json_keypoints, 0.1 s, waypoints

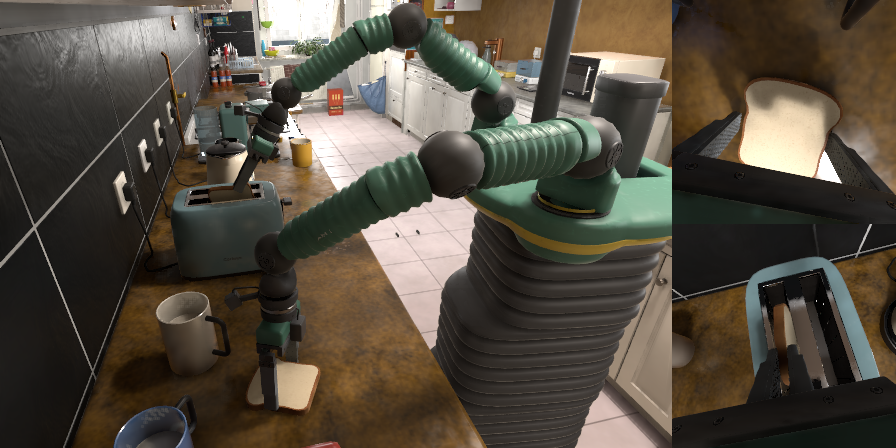R 729 -136 242, 53 7 -85, 15 -99 1, 12. L 617 305 23, 3 12 -99, -27 -96 -12, 110. Base. Camera 542 876 646, -5 -88 -46, -100 7 -2
{"right": {"points": [666.1, -144.6, 344.1, 726.8, -120.0, 242.3, 731.5, -151.6, 242.5]}, "left": {"points": [612.8, 290.9, 142.0, 599.4, 243.1, 14.8, 634.3, 367.3, 31.0]}, "base": [0.0, 0.0, 0.000]}

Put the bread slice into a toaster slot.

{"right": {"points": [667.5, -144.6, 343.6, 728.3, -119.5, 242.0, 732.7, -150.7, 241.8]}, "left": {"points": [613.5, 291.0, 142.9, 600.2, 243.2, 15.7, 635.1, 367.4, 31.9]}, "base": [0.2, -0.7, 0.000]}
